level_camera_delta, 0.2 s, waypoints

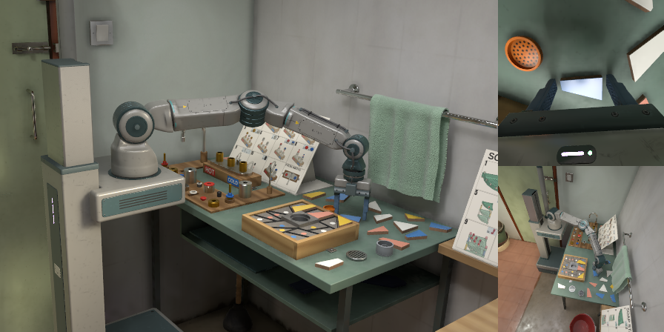R 349 699 1776, 0 100 0, 95 0 -32, 79. Base. Camera 717, 1 29 96, 100 -3 0

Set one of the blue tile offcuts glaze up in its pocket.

R500500500500500500498 B500500500
